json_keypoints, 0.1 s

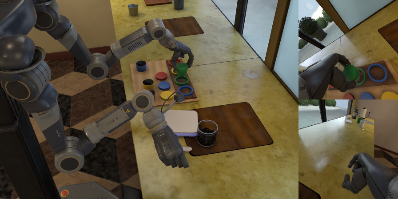R 501 -298 98, 41 5 -91, 9 -100 -1, 12, tips 17 28 106, 18 66 108, 6 43 75, -10 40 66, -21 39 59. L 615 228 104, 0 0 -100, -96 -28 0, 50, tips 15 -14 124, 24 -78 126, 6 -79 125, -10 -43 56, -22 -41 51. Base. Camera 332 -929 887, 8 77 -63, 99 -14 -5
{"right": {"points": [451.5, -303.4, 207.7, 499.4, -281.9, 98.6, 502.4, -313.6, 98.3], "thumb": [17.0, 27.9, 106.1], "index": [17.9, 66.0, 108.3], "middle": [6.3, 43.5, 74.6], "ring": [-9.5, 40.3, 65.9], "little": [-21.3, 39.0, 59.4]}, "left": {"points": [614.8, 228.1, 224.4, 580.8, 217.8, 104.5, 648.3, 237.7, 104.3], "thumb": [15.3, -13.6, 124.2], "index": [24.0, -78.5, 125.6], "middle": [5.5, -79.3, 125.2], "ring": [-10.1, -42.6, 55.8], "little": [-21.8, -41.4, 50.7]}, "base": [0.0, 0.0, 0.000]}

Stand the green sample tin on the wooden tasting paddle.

{"right": {"points": [451.5, -303.3, 207.8, 499.4, -281.7, 98.7, 502.4, -313.5, 98.4], "thumb": [17.4, 27.7, 106.2], "index": [18.1, 65.4, 108.2], "middle": [6.4, 43.0, 74.9], "ring": [-9.6, 40.5, 65.9], "little": [-20.7, 39.0, 59.0]}, "left": {"points": [614.4, 227.9, 224.5, 587.7, 219.7, 104.5, 640.8, 235.4, 104.4], "thumb": [16.7, -36.2, 120.3], "index": [22.9, -66.7, 123.4], "middle": [5.8, -67.9, 122.4], "ring": [-10.2, -42.7, 55.6], "little": [-21.4, -41.4, 50.7]}, "base": [0.3, 0.1, 0.000]}
